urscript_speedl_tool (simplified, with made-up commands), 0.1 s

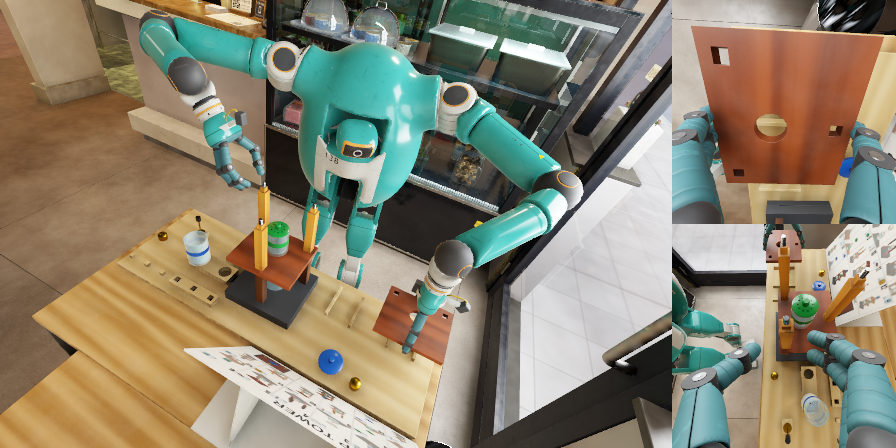R -133 430 610, 57 77 -27, -40 -2 -92, 51, tips 0 -35 145, 12 34 147, -12 34 147. L 299 653 404, 0 100 -1, -44 -1 -90, 126, tips 0 79 143, 12 -78 144, -12 -78 144. Base. Camera 751, 10 67 74, 99 -15 0

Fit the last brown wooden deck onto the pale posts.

right: speedl(in_tool([-0.011, 0.028, -0.163, 0.06, 0.00, -0.06]), a=5)
right: rq_move(151)
right: set_thumb([0.000, 0.000, 0.000])
right: set_index([0.000, 0.000, 0.000])
right: set_middle([0.000, 0.000, 0.000])
left: speedl(in_tool([-0.016, 0.014, -0.236, 0.00, 0.00, 0.00]), a=5)
left: rq_move(0)
left: set_thumb([0.000, 0.000, 0.000])
left: set_index([0.000, 0.000, 0.000])
left: set_middle([0.000, 0.000, 0.000])
set_base([0.000, 0.000, 0.00])
